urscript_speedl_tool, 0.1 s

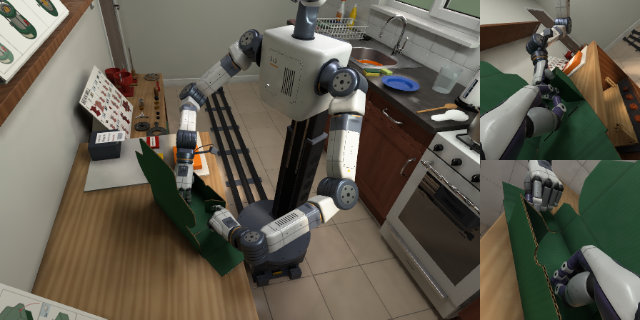R -155 787 709, 0 99 -10, -5 -10 -99, 0, tips 13 43 121, 23 50 126, 3 49 124, -12 51 122, -28 53 109. L -41 785 590, -42 85 33, 44 50 -75, 0, tips 33 -78 94, 29 -110 121, 5 -40 64, -10 -37 59, -22 -38 54. Base. Camera 1654, 3 64 77, 100 -5 0

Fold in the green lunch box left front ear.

speedl(in_tool([0.000, 0.000, 0.000, 0.00, 0.00, 0.00]), a=5) # right
rq_move(255) # right
set_thumb([0.000, 0.000, 0.000]) # right
set_index([0.000, 0.000, 0.000]) # right
set_middle([0.000, 0.000, 0.000]) # right
set_ring([0.000, 0.000, 0.000]) # right
set_little([0.000, 0.000, 0.000]) # right
speedl(in_tool([-0.067, 0.194, -0.118, -0.08, -0.13, -0.68]), a=5) # left
rq_move(255) # left
set_thumb([0.000, 0.000, 0.000]) # left
set_index([0.000, 0.000, 0.000]) # left
set_middle([0.000, 0.000, 0.000]) # left
set_ring([0.000, 0.000, 0.000]) # left
set_little([0.000, 0.000, 0.000]) # left
set_base([0.000, 0.000, 0.00])
